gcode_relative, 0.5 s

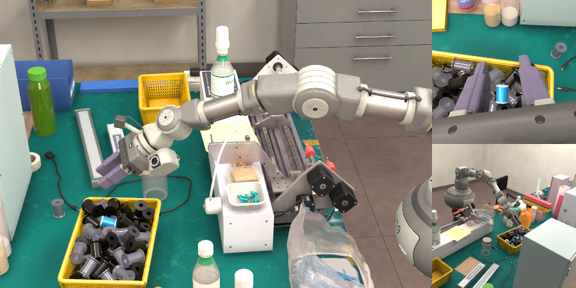R 870 -114 229, 79 5 -62, 17 -98 14, 38. Camera 666 1328 1205, -4 -85 -53, -100 5 -1

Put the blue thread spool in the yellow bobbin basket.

M2
